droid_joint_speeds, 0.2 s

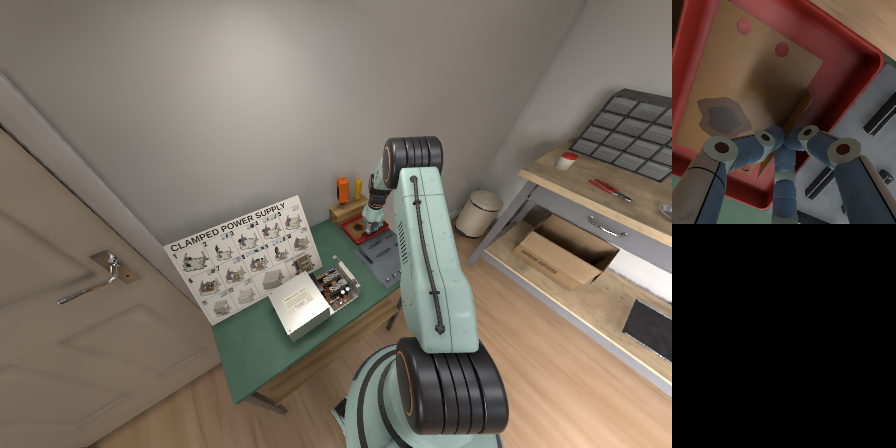R joints 34 56 81 6 38 142, 492 -334 30, 4 0 -100, -100 2 -4, 0, tips 0 -8 146, 5 4 146, -5 4 146. Torso joints 317. Base. Camera 34 165 769, 56 -39 -73, -57 -82 0

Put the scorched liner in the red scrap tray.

[0.00, 0.00, 0.00, 0.00, -0.01, 0.00, 1.00, 0.000, -0.062, 0.035, 0.068, 0.044, 0.052, -0.066, 0.043, 0.050, 0.000, 0.000, 0.000, 0.00]
